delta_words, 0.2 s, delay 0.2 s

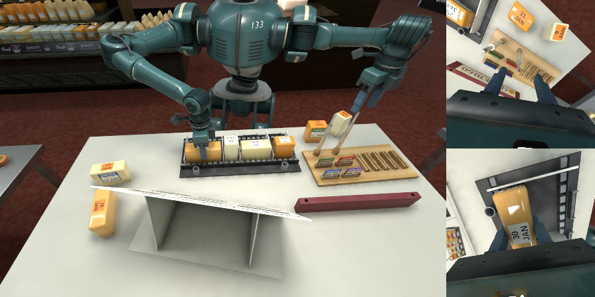R -80 531 492, 0 100 0, -5 0 100, 45. L 427 363 516, 0 100 0, 91 -1 40, 57. Base. Camera 595, -1 73 69, 100 2 0

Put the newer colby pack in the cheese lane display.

R down 7 tipaway 0 close 4 L right 0 B500500500
